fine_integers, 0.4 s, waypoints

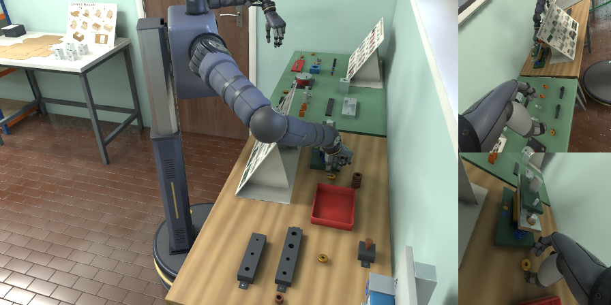R 483 -301 846, 0 0 -100, 78 63 0, 41, tips 15 19 124, 24 74 126, 6 74 125, -10 40 66, -21 39 60. L 417 399 1093, 0 0 -100, -33 94 0, 57, tips 15 -11 124, 24 -82 125, 6 -83 126, -10 -40 66, -21 -40 59. Base. Camera -6 -1329 1672, 9 82 -56, 99 -13 -4
48335,-30114,84616,-13583,-28296,-60,4066,1513,1868,12438,2355,7424,12571,621,7444,12524,-977,3997,6606,-2104,3882,5982,41746,39898,109347,-5263,30957,-23,5659,1532,-1085,12448,2369,-8224,12533,625,-8264,12553,-971,-4006,6577,-2113,-3956,5923,0,0,0

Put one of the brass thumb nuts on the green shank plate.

48158,-30034,81747,-13621,-28373,79,4089,1545,1911,12434,2353,7430,12569,618,7450,12520,-982,3995,6592,-2123,3928,5950,41758,39885,109341,-5260,30959,-22,5640,1525,-1113,12447,2367,-8242,12534,620,-8292,12553,-978,-4018,6537,-2089,-3959,5930,2,-1,1
